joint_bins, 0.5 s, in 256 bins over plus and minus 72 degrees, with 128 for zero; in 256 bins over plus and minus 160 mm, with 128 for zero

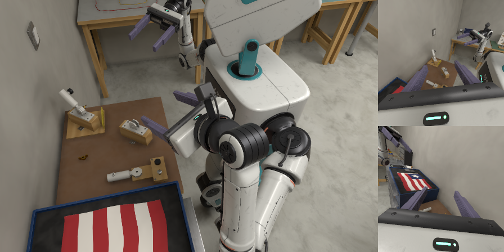R joints 0 49 77 140 -60 88 -7, 297 -296 450, 76 62 -18, 65 -74 17, 88. L joints 71 38 -3 123 -71 94 24, 344 104 509, 27 -88 -40, -91 -37 19, 88. Torso joints 386. Base. Camera 446 542 944, -24 -63 -74, -94 35 0

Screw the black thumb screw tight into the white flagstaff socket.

127 130 101 120 138 132 102 87 144 121 95 127 116 134 110 107 128 128 128 128
